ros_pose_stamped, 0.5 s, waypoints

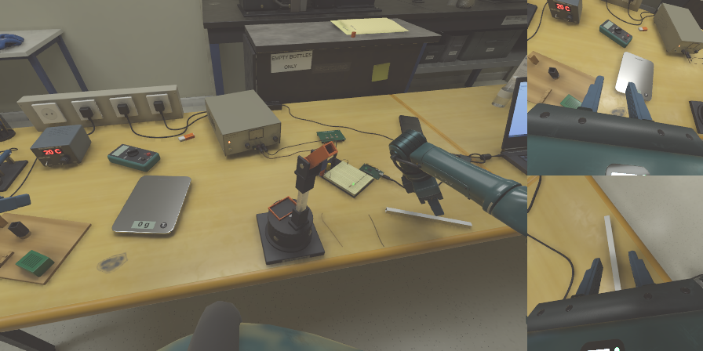R 469 -523 836, -22 -57 -79, -93 36 0, 43. L 467 391 1002, 80 -13 -58, -10 -99 8, 37. Base. Head -9 43. Camera 111 -12 1339, 72 -11 -68, -15 -99 0
right_pose: {position: {x: 0.4692, y: -0.5231, z: 0.8357}, orientation: {x: 0.533, y: -0.781, z: 0.184, w: 0.269}}
right_gripper: {position: 0.0428}
left_pose: {position: {x: 0.4669, y: 0.3909, z: 1.0019}, orientation: {x: 0.890, y: -0.025, z: 0.452, w: 0.059}}
left_gripper: {position: 0.0367}
base: {forward: 0.0000, left: 0.0000, turn_left: 0.000}
head: {pan: -0.150, tilt: 0.752}

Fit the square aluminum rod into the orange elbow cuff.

right_pose: {position: {x: 0.4640, y: -0.5425, z: 0.8006}, orientation: {x: 0.522, y: -0.790, z: 0.177, w: 0.270}}
left_pose: {position: {x: 0.4634, y: 0.4415, z: 0.9957}, orientation: {x: 0.889, y: -0.004, z: 0.457, w: 0.010}}
base: {forward: -0.0001, left: -0.0001, turn_left: 0.000}
head: {pan: -0.148, tilt: 0.752}
